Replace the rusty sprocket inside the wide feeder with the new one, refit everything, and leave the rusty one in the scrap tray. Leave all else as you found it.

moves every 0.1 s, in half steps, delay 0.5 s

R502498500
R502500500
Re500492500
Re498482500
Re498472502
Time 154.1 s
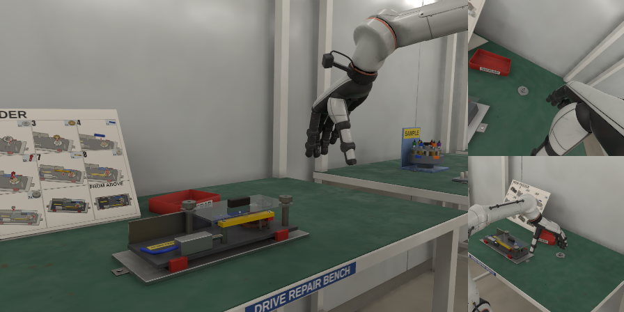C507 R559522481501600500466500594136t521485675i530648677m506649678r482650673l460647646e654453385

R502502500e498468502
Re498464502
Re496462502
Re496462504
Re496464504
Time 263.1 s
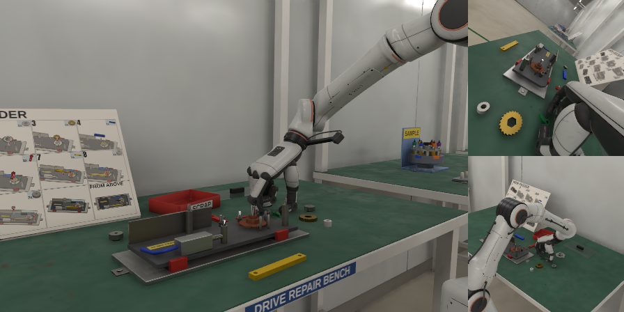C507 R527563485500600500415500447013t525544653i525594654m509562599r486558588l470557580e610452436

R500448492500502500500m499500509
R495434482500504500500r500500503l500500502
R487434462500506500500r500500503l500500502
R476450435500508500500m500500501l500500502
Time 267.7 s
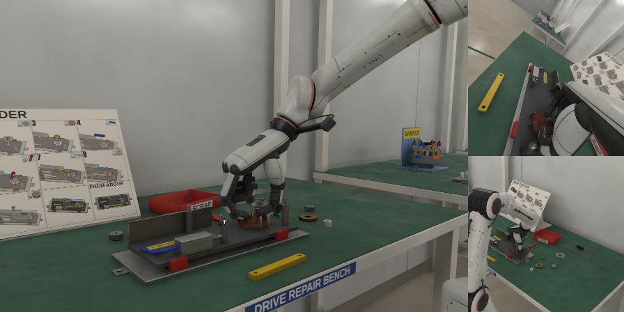C507 R510553444500600500405500468009t524544655i525585657m509562601r486558590l470556581e617440411

R502462502500502500500i502491496m500501497
R500458504500504500500t501510496i502491495
R492462512500512500500i501490495
R483476527500524500500t501511495
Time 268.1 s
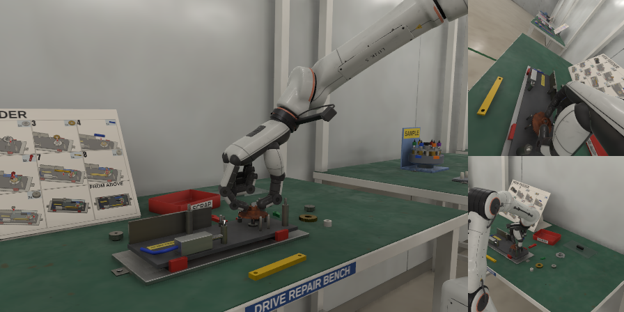C507 R510548444500600500405500468008t524544655i525585657m509562598r486558588l469557579e619439410

R477490537500532500500t501512495i502489494
R475498541500536500500i502488494
R473498541500536500500
R473498541502536500500t501513494i502487493m500500499r500501499l500500499
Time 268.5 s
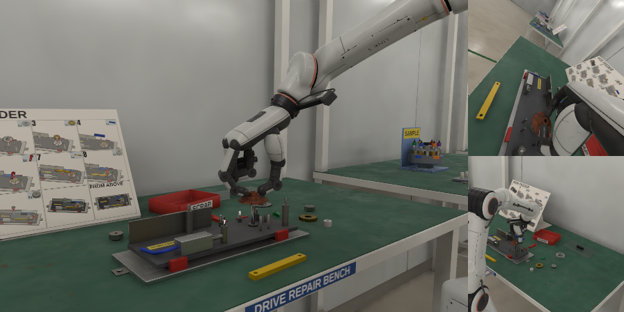C507 R509539445500600500405500470009t524544655i526585657m509563594r486559584l470558576e622438408

R475498541502536502500
R475496541502538502500t502515494i503486493r500501498l500501499
R475498541502538500500
R473498541504536500500t502516493i503485492m500501498r499500498l500501499
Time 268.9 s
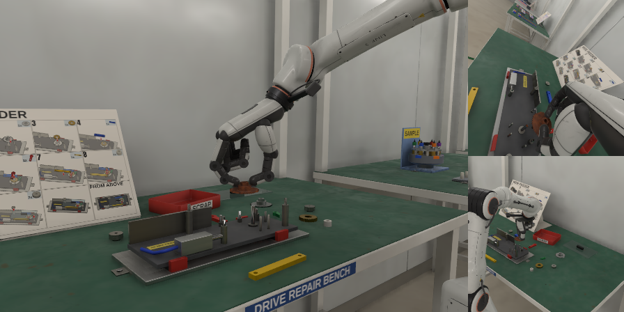C507 R504537453500600499400500495009t524544655i525585657m509563594r486559584l470558576e619439409

R473498541504536502500
R475498539502536502500t502517492i503484491r500501498l500500499
R475498539502536500500
R475498541504536500500t502518492i503483491m500500499l501500499
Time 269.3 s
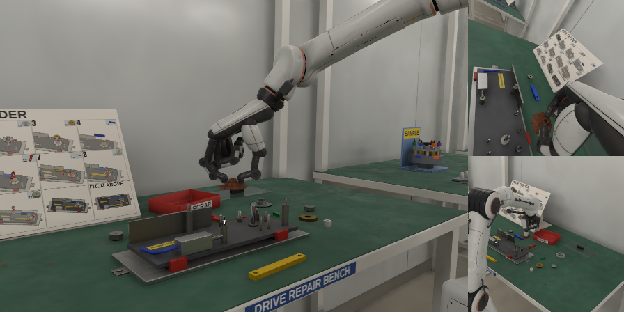C507 R499537461500600499402500519009t524544655i525585657m509563593r486560583l469558575e617440410

R473498541504536500500
R475498541502536500500
R475498541502536500500
R475498541504536500500
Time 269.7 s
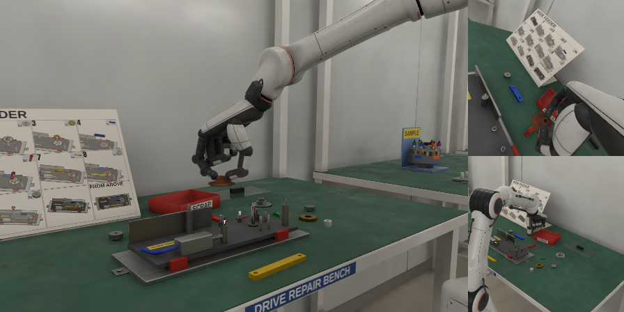C507 R493537471500600499411501546009t525544656i525585657m509564591r485560581l469559574e611443412

R475498539504536500500t502518491m500500499r499501499l500501499
R473498539502536500500
R473498541502536500500
R475500541502536498500
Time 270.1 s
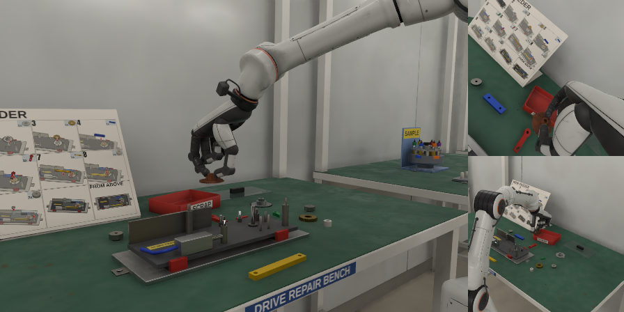C507 R487537480500600499427501568009t525544656i525585657m509564590r486561581l469559573e603447415

R475502541502536498500
R473506539502536500500
R477524535502532500500
R485552525502524498500
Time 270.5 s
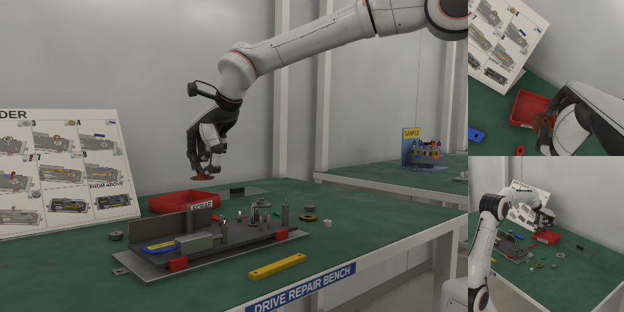C507 R480537490499600499452501587009t525544656i525585657m509564589r485562580l469560572e591456420

R491560516502514498500
R496546506502506500500
R502520500
R504506498
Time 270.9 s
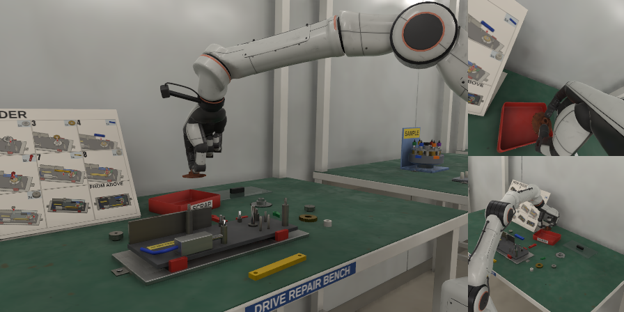C507 R474538499499600499478501597009t525544656i525585657m509564589r485562580l469560572e579470425

R502498500
hold
hold
R502510500
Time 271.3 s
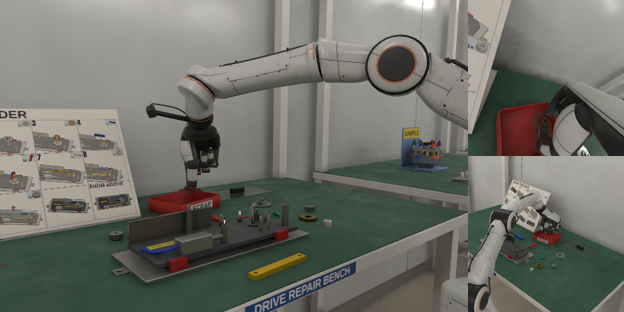C507 R472549503501600500487500599009t525544656i525585657m509564589r485562580l469560572e575477426

R502524500
R502536500
R500538500
R502528500
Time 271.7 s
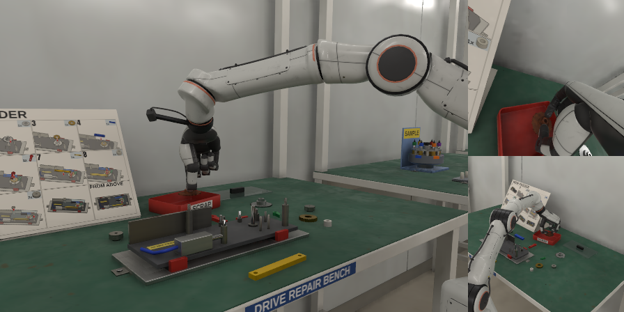C507 R472550503500600500487500599009t525544656i525585657m509564589r485562580l469560572e575476426

R502518498
hold
hold
R504506498t501510496i502491496
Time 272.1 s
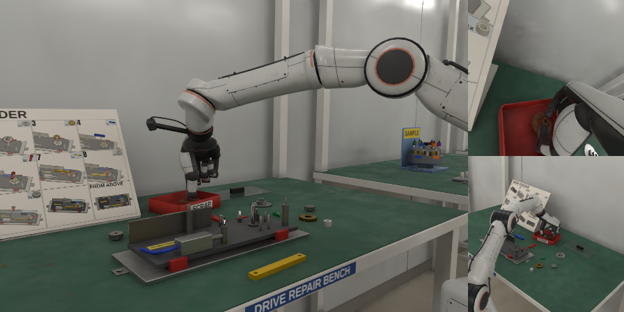C507 R472558503500600500487500599009t525544656i525585657m509564589r485562580l469560572e574478427

Rt500500501i500499500
Rt500499500i500501500
Rt500498500i500502500
Rt500497500i499503500
Rt500496500i499503500
Rt500493501i499509500m500499506r500497504l501497503
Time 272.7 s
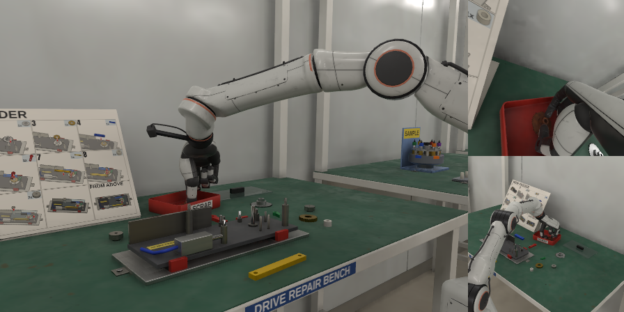C507 R471559503500600500487500599009t525544656i525585657m509564589r485562580l469560572e574478427

Rt500496499i499509499m500498510r500498504l500498504
Rt500500499i500505500m500498511r500497509l501497508
Ri500500499m500500509r500499506l501499505
R502490500i500498500m500500506
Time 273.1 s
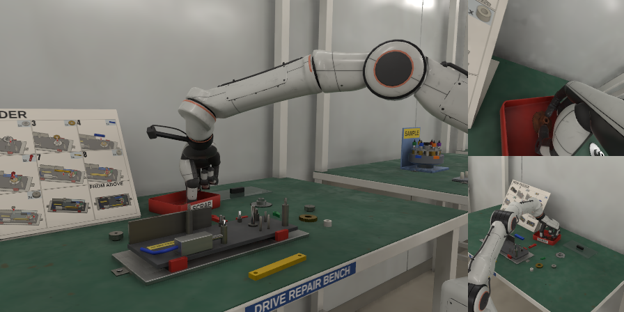C507 R472560503500600500487500599014t525541656i525588657m509564589r485562580l469560572e574479427

R502480500r500500503l501500502
R502466500m500500502r500500503l500500502
R502458498r500500503l500500502
R508456500500494500500r500500503l500500502
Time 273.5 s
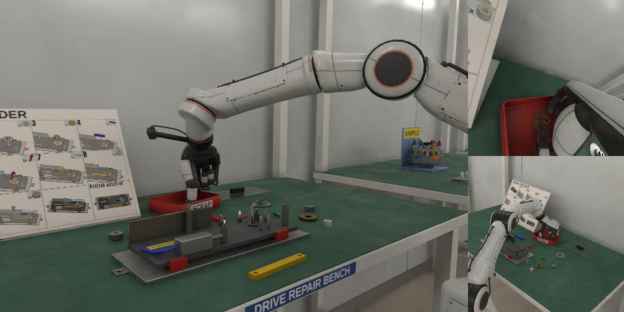C507 R472560503500600500487500599019t525538655i524595657m509561601r486558588l469556580e574478427

R518458503500484500500r500499502l501500502
R528468507500476502500r500499502
R532484507500468502500l501499501
R536496509500464500500
